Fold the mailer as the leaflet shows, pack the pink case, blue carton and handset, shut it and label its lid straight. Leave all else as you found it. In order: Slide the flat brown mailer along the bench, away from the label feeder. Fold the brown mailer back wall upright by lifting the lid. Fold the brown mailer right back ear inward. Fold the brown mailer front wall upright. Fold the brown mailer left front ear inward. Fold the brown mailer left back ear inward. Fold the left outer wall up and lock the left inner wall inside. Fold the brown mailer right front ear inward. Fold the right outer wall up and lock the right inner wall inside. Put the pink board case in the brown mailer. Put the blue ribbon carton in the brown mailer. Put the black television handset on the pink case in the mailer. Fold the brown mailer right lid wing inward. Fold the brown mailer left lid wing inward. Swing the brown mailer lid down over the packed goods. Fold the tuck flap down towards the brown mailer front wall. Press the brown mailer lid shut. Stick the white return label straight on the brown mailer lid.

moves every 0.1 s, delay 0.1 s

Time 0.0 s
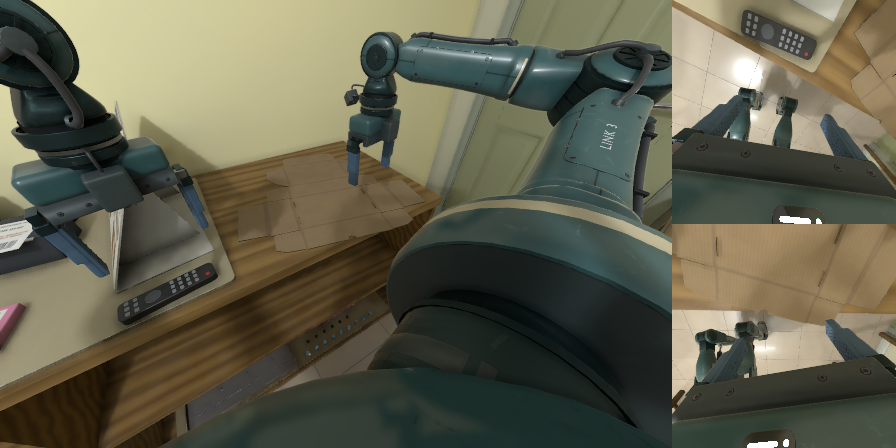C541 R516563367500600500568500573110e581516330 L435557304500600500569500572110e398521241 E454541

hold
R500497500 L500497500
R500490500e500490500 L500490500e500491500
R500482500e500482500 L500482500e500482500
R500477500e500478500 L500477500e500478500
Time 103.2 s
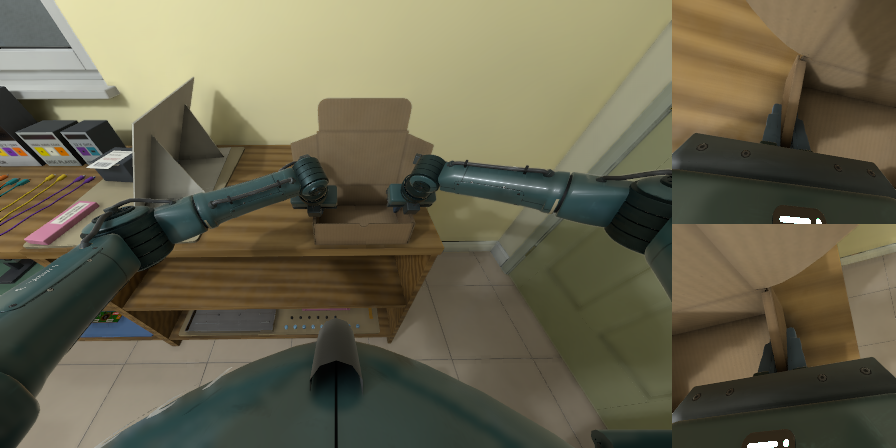C545 R543612377498587549600501502009e597547300 L483611374500586551600500501009e420565306 E500545

hold
R500499501501500500521 L499499500500501500522
R500498501 L499498500
R500496501 L500496500
R499493500 L501493500
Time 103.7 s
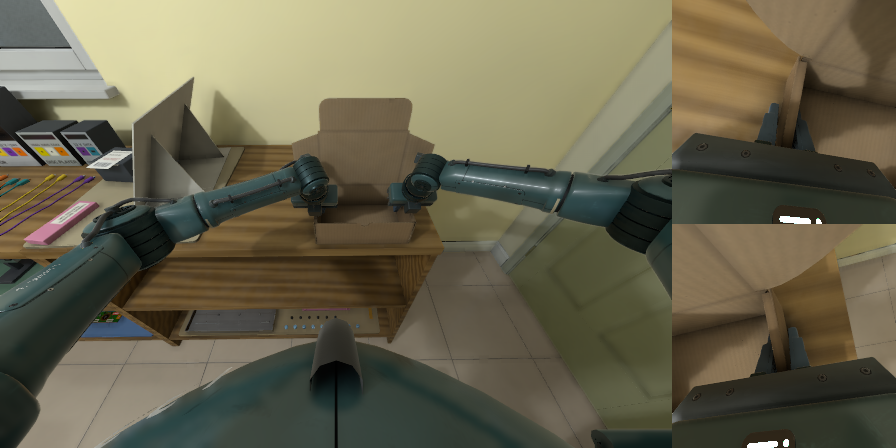C545 R544611377499587549600501502023e598547299 L483610375500586551600500501026e420564306 E500545

R499479500e503487499 L501479500
R500464499500501500497e504479499 L499464499500500500540
R502455495499501501500 L495456496499500500540
R503456489498502502500 L490457490499501500540e488478501
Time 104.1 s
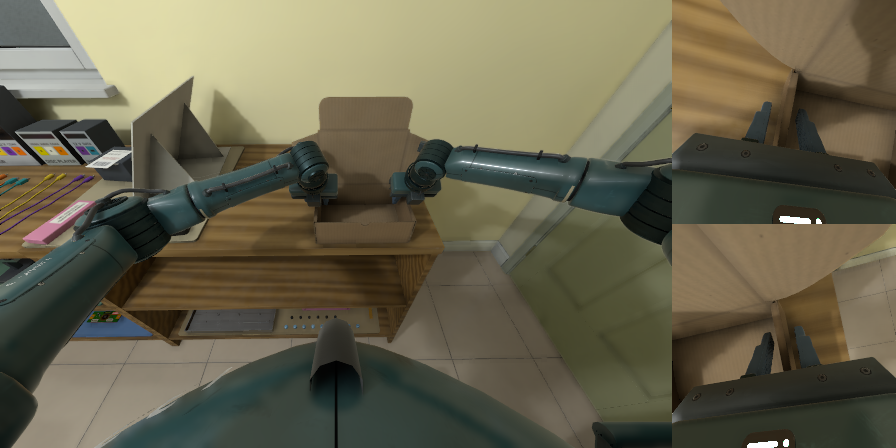C545 R544601377499587550600501501030e599541299 L483600374500586551600500500040e420560307 E500545

R509469473495505505497 L478470479499502500540
R514484458492508507500 L467486467498503500532
R518494449491509509497 L460495461497504500500
R518495445490510510500 L458496459496504500500
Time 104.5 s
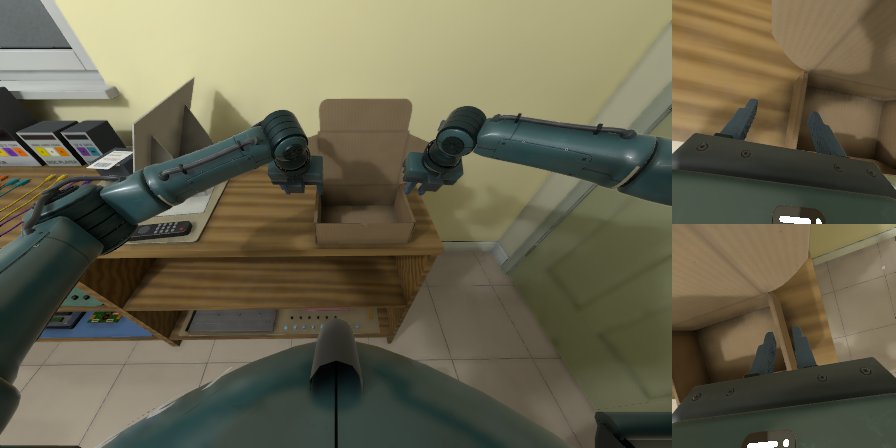C545 R548588362495591542599509492021e611536289 L472587363502587549600499496080e403556302 E500545

R519496444490510510497 L458496459496504500500
R519497444490510510500 L458497459497505500500
R519498444489510510497 L458497458497505500500e456492460
R519497444489510510500 L458496458497504500500e459488456
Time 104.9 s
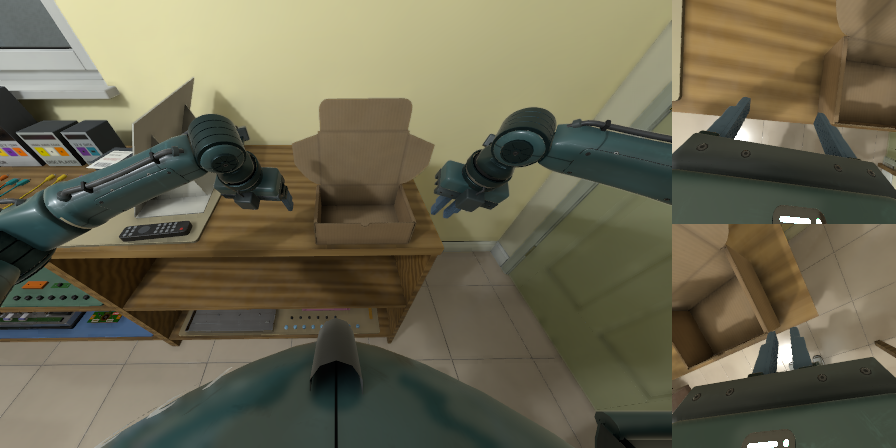C545 R557586338487594530595521475015e623537271 L454585345506589545599499489090e383554286 E500545

R519497444489510510497 L458496458496504500500e461487450
R518497445490510509500 L459497459496504500500
R515497453491508508497 L465497466497503500500
R512498464493506507500 L473498474498503500500
